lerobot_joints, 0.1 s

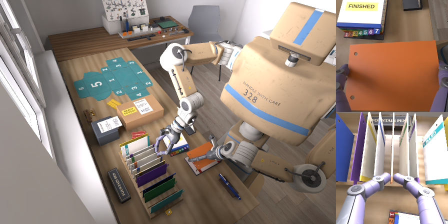R joints 105 20 -125 107 -63 -33 -80, 495 -239 112, 56 -14 -82, -25 -97 0, 3, tips 0 -10 146, 0 10 146. L joints 66 2 -83 83 -60 -13 144, 314 -100 54, -9 -54 -83, -97 25 -5, 126, tips 0 80 142, 0 -80 142. Torso joints 425. Base. Camera 861 111 914, -52 -45 -72, -70 71 7
{"right_j1.pos": 104.8, "right_j2.pos": 20.3, "right_j3.pos": -125.1, "right_j4.pos": 107.2, "right_j5.pos": -63.1, "right_j6.pos": -32.6, "right_j7.pos": -79.9, "right_grip.pos": 3, "right_thumb_x.pos": 0.0, "right_thumb_y.pos": -10.2, "right_thumb_z.pos": 146.3, "right_index_x.pos": 0.0, "right_index_y.pos": 9.8, "right_index_z.pos": 146.4, "left_j1.pos": 65.8, "left_j2.pos": 1.6, "left_j3.pos": -83.1, "left_j4.pos": 83.2, "left_j5.pos": -60.3, "left_j6.pos": -12.8, "left_j7.pos": 143.7, "left_grip.pos": 100, "left_thumb_x.pos": 0.0, "left_thumb_y.pos": 79.7, "left_thumb_z.pos": 142.0, "left_index_x.pos": 0.0, "left_index_y.pos": -79.6, "left_index_z.pos": 142.1, "t1.pos": 424.7, "forward.pos": 0.0, "left.pos": 0.0, "turn_left.pos": 0.0}

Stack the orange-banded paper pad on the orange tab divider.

{"right_j1.pos": 104.6, "right_j2.pos": 20.5, "right_j3.pos": -125.1, "right_j4.pos": 107.1, "right_j5.pos": -62.8, "right_j6.pos": -32.7, "right_j7.pos": -80.1, "right_grip.pos": 0, "right_thumb_x.pos": 0.0, "right_thumb_y.pos": -4.9, "right_thumb_z.pos": 146.3, "right_index_x.pos": 0.0, "right_index_y.pos": 5.2, "right_index_z.pos": 146.9, "left_j1.pos": 65.1, "left_j2.pos": 1.7, "left_j3.pos": -83.5, "left_j4.pos": 82.8, "left_j5.pos": -59.5, "left_j6.pos": -13.1, "left_j7.pos": 142.8, "left_grip.pos": 100, "left_thumb_x.pos": 0.0, "left_thumb_y.pos": 51.8, "left_thumb_z.pos": 149.8, "left_index_x.pos": 0.0, "left_index_y.pos": -27.6, "left_index_z.pos": 150.2, "t1.pos": 424.6, "forward.pos": 0.0, "left.pos": 0.0, "turn_left.pos": 0.0}
